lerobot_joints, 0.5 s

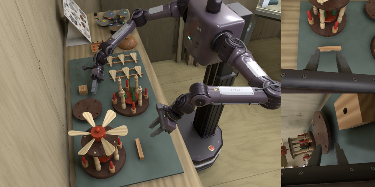R joints 68 33 -92 57 -14 30 -30, 707 -88 62, 43 78 -45, -18 -42 -89, 30. L joints 105 90 -103 114 -54 -5 -83, 529 379 196, 59 -16 -79, -26 -97 0, 37. Torso joints 772. Base. Camera 810 978 1127, -24 -65 -72, -94 35 0
{"right_j1.pos": 67.8, "right_j2.pos": 33.4, "right_j3.pos": -92.1, "right_j4.pos": 56.6, "right_j5.pos": -14.4, "right_j6.pos": 29.6, "right_j7.pos": -30.2, "right_grip.pos": 27, "left_j1.pos": 105.1, "left_j2.pos": 90.1, "left_j3.pos": -103.1, "left_j4.pos": 113.6, "left_j5.pos": -54.1, "left_j6.pos": -4.5, "left_j7.pos": -83.0, "left_grip.pos": 34, "t1.pos": 772.1, "forward.pos": 0.0, "left.pos": 0.0, "turn_left.pos": 0.0}

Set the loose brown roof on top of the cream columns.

{"right_j1.pos": 64.6, "right_j2.pos": 29.2, "right_j3.pos": -90.4, "right_j4.pos": 49.8, "right_j5.pos": -12.2, "right_j6.pos": 32.1, "right_j7.pos": -28.9, "right_grip.pos": 27, "left_j1.pos": 105.1, "left_j2.pos": 90.1, "left_j3.pos": -103.1, "left_j4.pos": 113.6, "left_j5.pos": -54.1, "left_j6.pos": -4.5, "left_j7.pos": -83.0, "left_grip.pos": 34, "t1.pos": 772.1, "forward.pos": -0.2, "left.pos": 0.0, "turn_left.pos": 0.0}
